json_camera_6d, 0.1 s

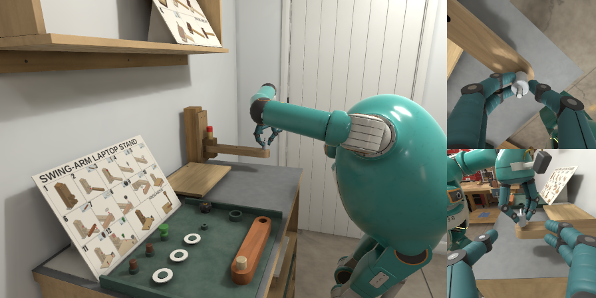R 235 -95 1442, -34 44 -83, -94 -7 34, 70, tips 0 -44 145, 12 42 147, -12 43 147. L 194 -30 1340, -1 95 30, 97 -7 25, 16, tips 0 17 145, 12 -16 146, -12 -16 146. Base. Camera 510, -3 -96 -29
{"right": {"position": [0.235, -0.095, 1.442], "rotation": [-0.093, -0.898, -0.431, -0.937, -0.068, 0.343], "gripper": 0.070, "thumb": [0.000, -0.044, 0.145], "index": [0.012, 0.042, 0.147], "middle": [-0.012, 0.043, 0.147]}, "left": {"position": [0.194, -0.030, 1.340], "rotation": [-0.258, -0.293, 0.921, 0.966, -0.073, 0.248], "gripper": 0.016, "thumb": [0.000, 0.017, 0.145], "index": [0.012, -0.016, 0.146], "middle": [-0.012, -0.016, 0.146]}, "base": [0.000, 0.000, 0.000]}

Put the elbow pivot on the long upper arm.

{"right": {"position": [0.235, -0.095, 1.442], "rotation": [-0.093, -0.897, -0.431, -0.937, -0.068, 0.343], "gripper": 0.070, "thumb": [0.000, -0.044, 0.145], "index": [0.012, 0.043, 0.147], "middle": [-0.012, 0.043, 0.146]}, "left": {"position": [0.194, -0.030, 1.339], "rotation": [0.238, -0.294, 0.926, 0.971, 0.072, -0.227], "gripper": 0.001, "thumb": [0.000, 0.006, 0.141], "index": [0.012, -0.007, 0.143], "middle": [-0.012, -0.008, 0.143]}, "base": [0.000, 0.000, 0.000]}
